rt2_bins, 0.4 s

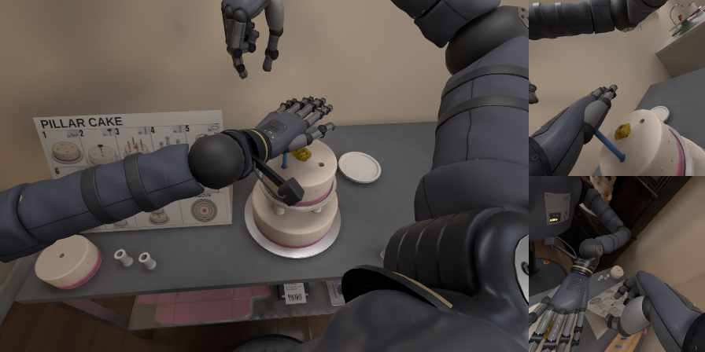R 450 -261 404, -3 3 -100, 1 100 3, 18, tips 15 24 124, 15 70 125, 7 43 74, -10 41 66, -21 39 60. L 368 -310 249, 14 -51 -85, -22 82 -53, 30, tips 55 -104 75, 26 -143 97, 4 -153 102, -18 -145 97, -40 -123 85. Base. Head -35 49. Camera 114 -45 585, 54 -38 -75, -57 -82 0

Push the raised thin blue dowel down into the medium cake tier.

0 128 128 128 128 128 128 207 128 128 128 128 128 128 128 128 128 128 128 128 128 128 128 126 113 120 125 129 123 176 128 128 128 128 128 128 128 128 128 128 128 128 128 128 128 128 128 128 128 128
